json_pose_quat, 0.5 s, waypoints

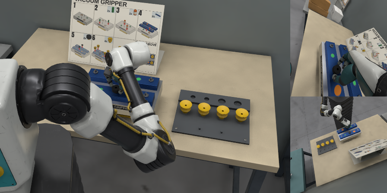R 424 -279 135, 0 0 -100, 80 60 0, 22, tips 15 21 124, 15 72 125, 6 43 74, -10 40 66, -21 39 59. Base. Camera -501 -296 938, 73 -7 -68, -10 -99 -1
{"arm": {"position": [0.424, -0.279, 0.135], "rotation": [0.001, -0.447, -0.895, 0.002], "gripper": 0.022, "thumb": [0.015, 0.021, 0.124], "index": [0.015, 0.072, 0.125], "middle": [0.006, 0.043, 0.074], "ring": [-0.010, 0.040, 0.066], "little": [-0.021, 0.039, 0.059]}, "base": [0.000, 0.000, 0.000]}

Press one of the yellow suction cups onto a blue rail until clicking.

{"arm": {"position": [0.423, -0.280, 0.148], "rotation": [-0.001, -0.442, -0.897, 0.002], "middle": [0.006, 0.044, 0.073], "ring": [-0.010, 0.040, 0.065], "little": [-0.021, 0.039, 0.060]}, "base": [0.001, 0.000, 0.000]}
